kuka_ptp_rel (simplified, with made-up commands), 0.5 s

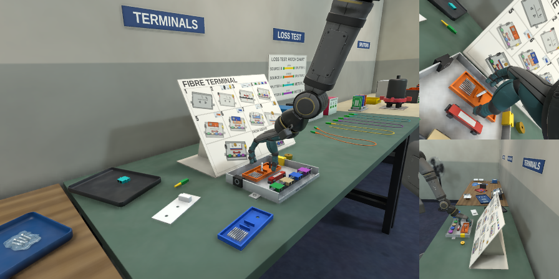R joints 54 47 2 112 -23 -21 11, 382 -347 37, 7 -4 -100, 77 -63 8, 58, tips 12 3 104, 20 73 106, 4 75 106. Torso joints 577. Base. Camera 410 302 292, 18 -95 -27, -98 -17 -5

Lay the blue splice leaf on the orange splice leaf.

PTP_REL {A1 -15.50, A2 -11.85, A3 -4.49, A4 13.76, A5 13.10, A6 0.05, A7 -3.72}
GRIP(64.4)
SET_thumb({thumb_x 1.0, thumb_y -3.6, thumb_z 0.0})
SET_index({index_x 0.0, index_y 4.5, index_z 0.0})
SET_middle({middle_x 1.2, middle_y 2.5, middle_z 0.0})
